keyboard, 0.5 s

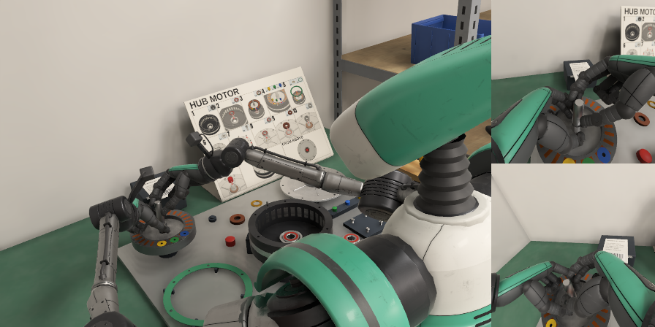R -254 601 969, -60 67 -44, -59 0 81, 29, tips 15 24 124, 24 69 125, 6 68 125, -10 40 66, -22 39 60. L -262 646 961, 50 79 36, 58 0 -81, 32, tips 15 -23 125, 24 -71 125, 6 -70 125, -10 -40 66, -22 -39 60. Base. Camera 742, -4 46 88, 100 9 0

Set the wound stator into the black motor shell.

R> a1 f1 s1 x8 thumb 0 5 0 index 0 -5 0 middle 0 -5 0 L> d1 f1 w1 x9 thumb 0 -6 0 index 0 4 0 middle 0 5 0
